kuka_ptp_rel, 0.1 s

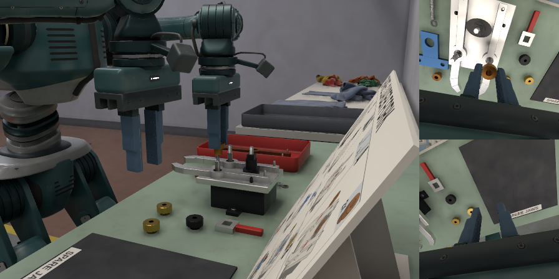R joints 95 57 -92 104 -86 91 -123, 453 -268 152, 0 0 -100, -15 -99 0, 27. L joints 92 5 -93 79 -87 87 -107, 465 -44 126, 0 0 -100, -1 -100 0, 24. Torso joints 425. Base. Camera 727 -672 294, -40 89 -24, 91 40 -2

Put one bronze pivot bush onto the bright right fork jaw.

L: PTP_REL {A1 -0.59, A2 -0.03, A3 -0.40, A4 -0.17, A5 -0.47, A6 -0.56, A7 -0.12}
L: GRIP(13.8)
